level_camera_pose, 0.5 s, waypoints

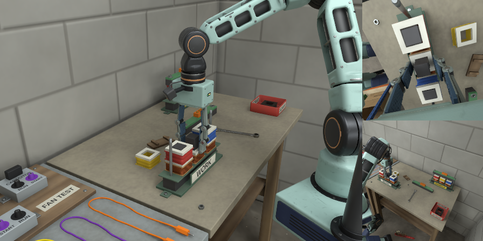R 30 434 832, 0 100 1, -85 0 53, 53. Base. Camera 530, 0 40 91, 100 0 0
R508609458500600501415500553053 B500500500

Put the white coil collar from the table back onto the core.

R508609458500600501415499553067
